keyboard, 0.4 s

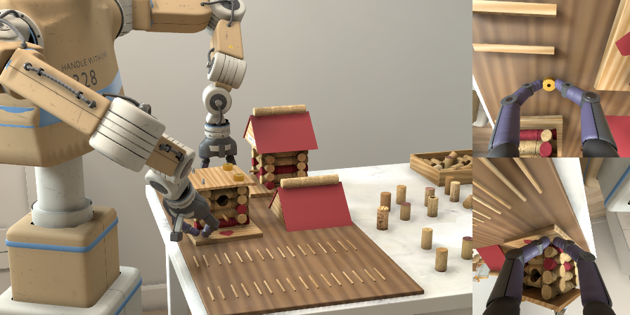R -83 622 1535, 20 75 63, -95 1 30, 4, tips 0 -10 146, 0 10 147. L -50 633 1800, 0 100 0, 95 0 31, 16, tips 0 13 146, 0 -20 147. Base. Camera 658, 0 29 96, 100 1 0

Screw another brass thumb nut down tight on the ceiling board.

R> z2 L> r44 s1 x16 thumb 0 -6 -3 index 0 9 -6
